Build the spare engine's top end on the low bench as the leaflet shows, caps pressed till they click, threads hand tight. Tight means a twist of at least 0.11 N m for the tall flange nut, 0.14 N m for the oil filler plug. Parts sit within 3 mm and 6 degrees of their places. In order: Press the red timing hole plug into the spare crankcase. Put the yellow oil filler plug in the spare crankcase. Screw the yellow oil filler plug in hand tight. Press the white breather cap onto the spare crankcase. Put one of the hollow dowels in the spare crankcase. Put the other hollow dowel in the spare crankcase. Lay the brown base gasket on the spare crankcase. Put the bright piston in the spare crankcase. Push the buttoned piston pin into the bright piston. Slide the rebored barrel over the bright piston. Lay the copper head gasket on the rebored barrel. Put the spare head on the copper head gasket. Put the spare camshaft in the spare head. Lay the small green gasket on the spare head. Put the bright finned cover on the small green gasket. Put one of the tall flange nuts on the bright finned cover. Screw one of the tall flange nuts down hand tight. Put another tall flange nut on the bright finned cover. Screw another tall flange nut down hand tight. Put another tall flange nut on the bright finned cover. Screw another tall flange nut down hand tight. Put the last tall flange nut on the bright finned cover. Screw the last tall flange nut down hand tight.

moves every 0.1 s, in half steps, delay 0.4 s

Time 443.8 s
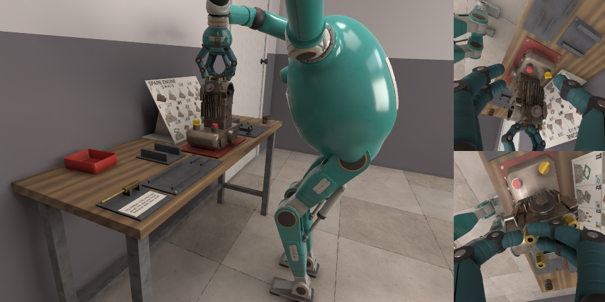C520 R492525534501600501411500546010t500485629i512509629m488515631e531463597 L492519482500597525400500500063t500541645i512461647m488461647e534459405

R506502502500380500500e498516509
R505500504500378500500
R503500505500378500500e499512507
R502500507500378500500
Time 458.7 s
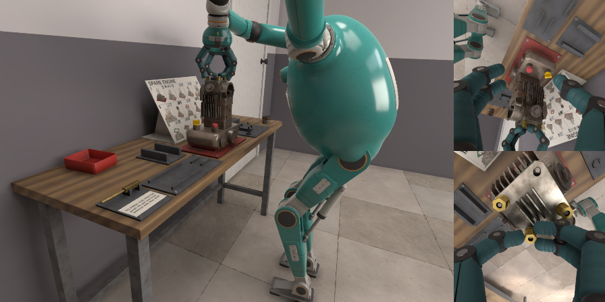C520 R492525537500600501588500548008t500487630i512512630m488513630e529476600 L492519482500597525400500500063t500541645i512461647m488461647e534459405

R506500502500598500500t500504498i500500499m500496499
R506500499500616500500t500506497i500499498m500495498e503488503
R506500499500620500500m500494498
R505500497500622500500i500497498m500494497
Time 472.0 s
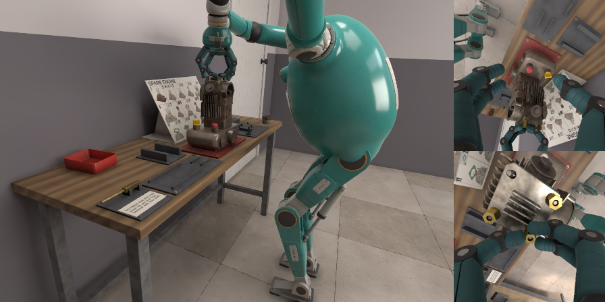C520 R492526537500600501600500504005t500487629i512506630m488513631e529476601 L492519482500597525400500500063t500541645i512461647m488461647e534459405

R504500495500622500500t500506497
R502500494500620500500m500492497e503484497
R501500493500620500500i500499500
R499500494500622500500
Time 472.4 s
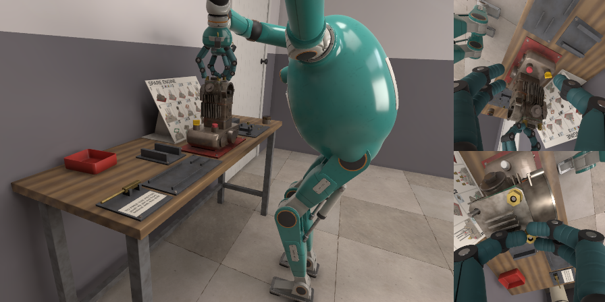C520 R493526537500600501557501418002t500489629i512504628m488513631e529474601 L492519482500597525400500500063t500541645i512461647m488461647e534459405

R497500495500622500500
R497500495500622500500e502486494
R495500496500620500500t500507497m500491496
R494500498500620500500e504482495
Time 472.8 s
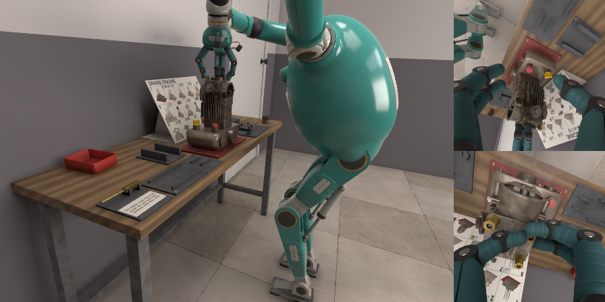C520 R494526536500600502484502401002t500489629i512503628m488513631e530471600 L492519482500597525400500500063t500541645i512461647m488461647e534459405

R494502498500622500500
R493502499499622502500
R492502501499622502500e503486497
R493502502500620500500
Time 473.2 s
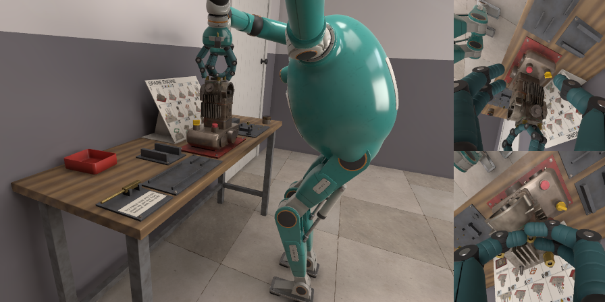C520 R493526535500600502413501451002t500489629i512503628m488513632e530469599 L492519482500597525400500500063t500541645i512461647m488461647e534459405

R495502503500620500500e504484498
R493502505500620500500
R495502506500620500500e507476498
R497502507500622500500
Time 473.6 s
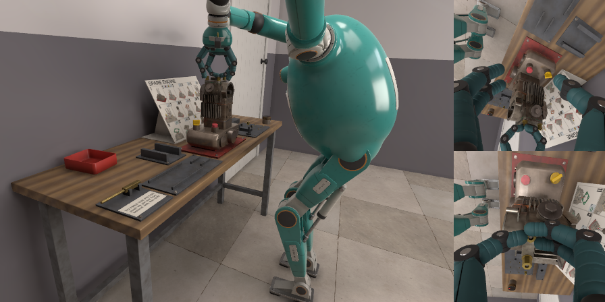C520 R492526534500600501408500538001t500489630i512503628m488513632e530466598 L492519482500597525400500500063t500541645i512461647m488461647e534459405

R498502506500614500500
R499502504500572500500
hold
R500502503500504500500
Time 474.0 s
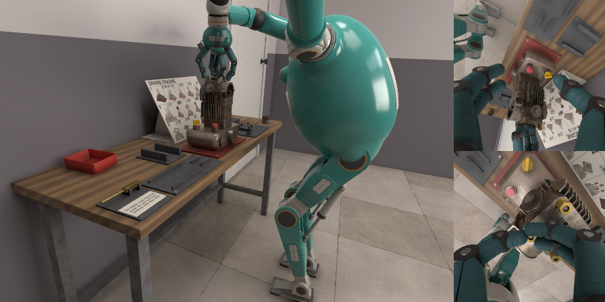C520 R491526535500600501471499596001t500489630i512503628m488513632e531462597 L492519482500597525400500500063t500541645i512461647m488461647e534459405

hold
hold
R499502502500488500500t500505497m500493497
R500502500500470500500t500502499m500498499
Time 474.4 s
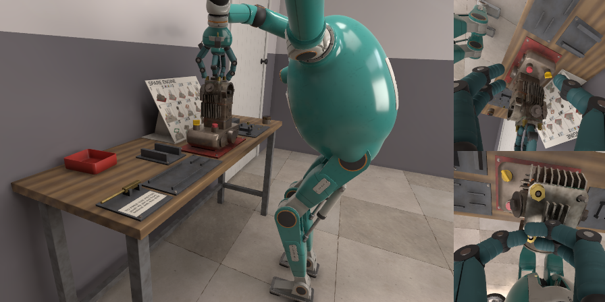C520 R491526536500600501525499597001t500489630i512503628m488513632e532459597 L492519481500597525400500500063t500541645i512461647m488461647e534459405

R501500498500432500500t500499500i500501500m500501500
R503500497501398498500t500498500i500502500m500502500e496514499
R504502495500382500500t500496500i500504500m500504500
R504500495500380500500i500504500
